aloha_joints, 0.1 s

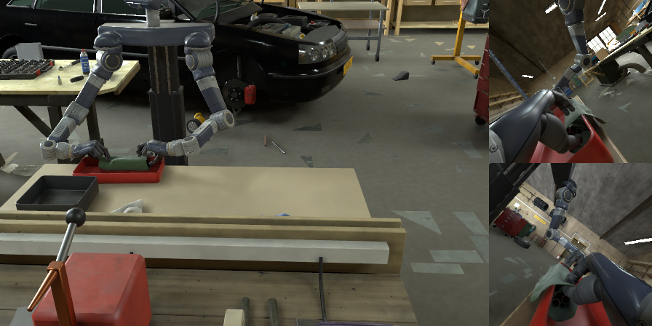R joints 58 39 -68 55 115 -105 -108, 397 -173 876, -15 70 -70, -15 68 72, 0, tips 14 38 125, 21 49 125, 7 49 125, -10 43 56, -22 42 51. L joints 44 27 -67 73 103 -83 -94, 384 -2 873, -13 -63 -77, 16 75 -64, 45, tips 15 -17 125, 24 -77 125, 7 -77 125, -10 -41 66, -21 -39 59. Torso joints 619. Base. Camera 2271 531 1744, -90 -5 -43, -5 100 -1
[0.768, 0.473, -1.174, 1.277, 1.789, -1.444, -1.638, 0.47, 0.015, -0.017, 0.125, 0.024, -0.077, 0.125, 0.007, -0.077, 0.125, -0.010, -0.041, 0.066, -0.021, -0.039, 0.059, 1.004, 0.681, -1.187, 0.959, 2.011, -1.835, -1.879, 0.00, 0.014, 0.038, 0.125, 0.021, 0.049, 0.125, 0.007, 0.049, 0.125, -0.010, 0.043, 0.056, -0.022, 0.042, 0.051, 0.619, 0.000, 0.000, 0.000]

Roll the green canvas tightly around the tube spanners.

[0.757, 0.470, -1.174, 1.277, 1.787, -1.433, -1.637, 0.47, 0.015, -0.017, 0.125, 0.024, -0.077, 0.126, 0.006, -0.077, 0.125, -0.010, -0.041, 0.065, -0.021, -0.039, 0.060, 1.004, 0.681, -1.187, 0.959, 2.011, -1.835, -1.879, 0.00, 0.018, 0.067, 0.112, 0.019, 0.034, 0.118, 0.005, 0.037, 0.119, -0.011, 0.043, 0.055, -0.021, 0.041, 0.051, 0.619, 0.000, 0.000, 0.000]
